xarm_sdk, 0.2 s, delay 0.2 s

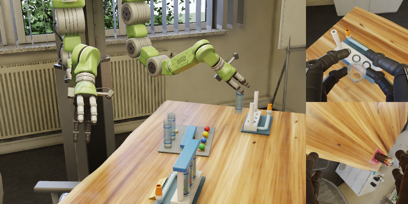R 556 -525 236, 50 -50 -71, 66 -30 68, 126, tips 18 -74 147, 18 74 147, -18 74 147, -18 -74 147. L 639 275 189, 42 60 -69, 82 -58 -1, 26, tips 18 21 147, 18 -21 146, -18 -23 147, -18 23 147. Base. Camera 1360 -1113 652, -63 70 -33, 75 66 -3
right.set_servo_cartesian([555.8, -525.3, 235.8, 135.9, 10.5, 55.6])
right.set_gripper_position(850)
right.move_thumb(18.5, -73.9, 146.7)
right.move_index(18.4, 73.7, 146.7)
right.move_middle(-18.4, 73.7, 146.7)
right.move_ring(-18.4, -73.7, 146.7)
left.set_servo_cartesian([639.5, 275.2, 189.4, -179.5, -46.7, 54.6])
left.set_gripper_position(175)
left.move_thumb(18.4, 20.9, 146.5)
left.move_index(18.4, -20.9, 146.5)
left.move_middle(-18.4, -22.6, 146.8)
left.move_ring(-18.4, 22.8, 146.9)
base.move(0.0, 0.0, 0.0)

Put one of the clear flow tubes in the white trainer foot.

right.set_servo_cartesian([555.9, -525.1, 235.9, 135.9, 10.5, 55.6])
right.move_thumb(18.5, -73.8, 146.7)
right.move_index(18.4, 73.6, 146.7)
right.move_middle(-18.4, 73.6, 146.7)
right.move_ring(-18.4, -73.6, 146.7)
left.set_servo_cartesian([696.3, 359.1, 191.4, -179.9, -46.6, 64.4])
left.move_thumb(18.4, 20.8, 146.4)
left.move_index(18.4, -21.3, 146.6)
left.move_middle(-18.4, -13.6, 143.9)
left.move_ring(-18.4, 13.4, 144.0)
